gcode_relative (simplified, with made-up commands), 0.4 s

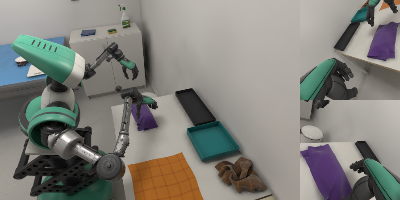R 525 -64 89, 0 -1 -100, 81 59 -1, 95, tips 15 -8 124, 21 102 126, 4 102 125, -12 103 121, -28 101 104. L 499 260 120, 0 0 -100, -84 54 0, 26, tips 15 -26 125, 21 -67 125, 4 -67 125, -12 -68 121, -28 -70 109. Base. Camera 403 -846 802, 15 77 -63, 97 -24 -5

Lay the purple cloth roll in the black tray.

T1 G91 G1 X1.8 Y34.4 Z-9.0 A-0.4 B0.1 C-13.2 S95.3
T1 M100 (little) -0.4 1.3 -0.3
T2 G91 G1 X1.5 Y4.4 Z0.7 A-0.1 B0.0 C1.9 S26.1
